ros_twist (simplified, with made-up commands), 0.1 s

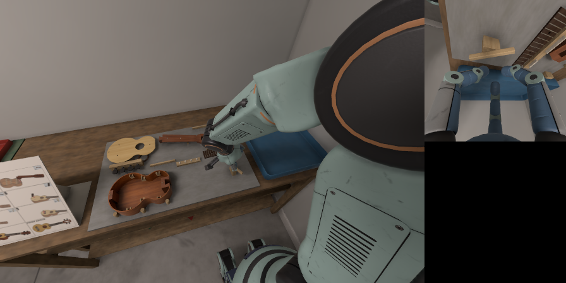R 371 12 125, 21 -37 -90, 95 -12 28, 25, tips 0 -21 147, 18 10 147, -18 10 146. Base. Camera 48 190 667, 62 -16 -77, -26 -97 0

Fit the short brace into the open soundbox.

twist: {linear: {x: 0.000, y: 0.000, z: 0.000}, angular: {x: 0.31, y: -0.05, z: -0.44}}
gripper: {position: 0.026}
thumb: {thumb_x: 0.000, thumb_y: 0.000, thumb_z: 0.000}
index: {index_x: 0.000, index_y: 0.000, index_z: 0.000}
middle: {middle_x: 0.000, middle_y: 0.000, middle_z: 0.000}
cmd_vel: {linear: {x: 0.000, y: 0.000}, angular: {z: 0.00}}
